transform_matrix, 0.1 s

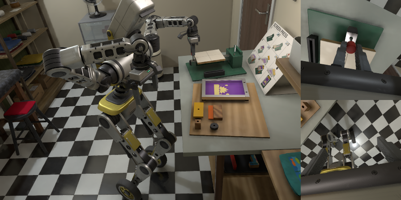R 332 -230 310, 0 0 -100, 0 -100 0, 110. L 178 488 137, 0 0 -100, -61 79 0, 20. Base. Camera 841 -836 836, -52 63 -58, 82 55 -13
right matrix: 1.000 -0.001 0.000 0.332 -0.001 -1.000 0.000 -0.230 0.000 0.000 -1.000 0.310; gripper: 0.110
left matrix: -0.789 -0.614 -0.001 0.178 -0.614 0.789 0.000 0.488 0.001 0.000 -1.000 0.137; gripper: 0.020
base: 0.000 0.000 0.000

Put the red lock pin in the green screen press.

right matrix: 1.000 -0.001 0.001 0.331 -0.001 -1.000 0.000 -0.230 0.001 0.000 -1.000 0.310
left matrix: -0.789 -0.614 0.000 0.178 -0.614 0.789 0.000 0.488 0.000 0.000 -1.000 0.127; gripper: 0.000
